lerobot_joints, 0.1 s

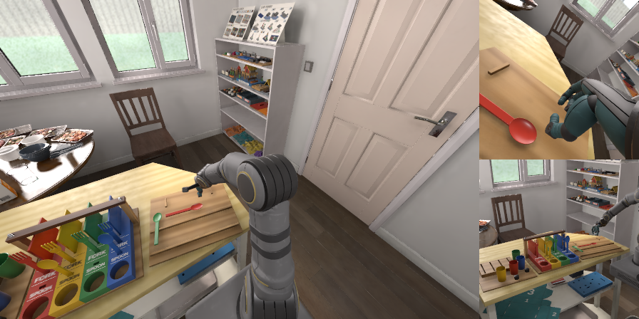R joints 33 18 31 117 -31 11 39, 525 -8 69, 3 18 -98, 97 -24 -1, 11, tips 14 23 90, 15 56 92, 5 36 62. Torso joints 478. Base. Head -33 39. Camera 11 111 661, 65 -43 -63, -55 -83 0
{"j1.pos": 32.6, "j2.pos": 18.5, "j3.pos": 30.7, "j4.pos": 117.1, "j5.pos": -30.6, "j6.pos": 10.8, "j7.pos": 39.4, "grip.pos": 13, "thumb_x.pos": 14.1, "thumb_y.pos": 23.1, "thumb_z.pos": 90.2, "index_x.pos": 14.7, "index_y.pos": 56.5, "index_z.pos": 92.1, "middle_x.pos": 5.3, "middle_y.pos": 36.4, "middle_z.pos": 62.1, "t1.pos": 478.0, "forward.pos": 0.0, "left.pos": 0.0, "turn_left.pos": 0.0, "pan.pos": -33.4, "tilt.pos": 39.4}

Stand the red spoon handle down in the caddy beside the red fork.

{"j1.pos": 24.2, "j2.pos": 16.6, "j3.pos": 25.1, "j4.pos": 118.7, "j5.pos": -33.7, "j6.pos": 9.8, "j7.pos": 45.8, "grip.pos": 13, "thumb_x.pos": 14.2, "thumb_y.pos": 23.5, "thumb_z.pos": 90.3, "index_x.pos": 14.8, "index_y.pos": 56.2, "index_z.pos": 92.1, "middle_x.pos": 5.3, "middle_y.pos": 36.4, "middle_z.pos": 61.9, "t1.pos": 478.0, "forward.pos": 0.0, "left.pos": -0.1, "turn_left.pos": 0.0, "pan.pos": -33.4, "tilt.pos": 39.4}
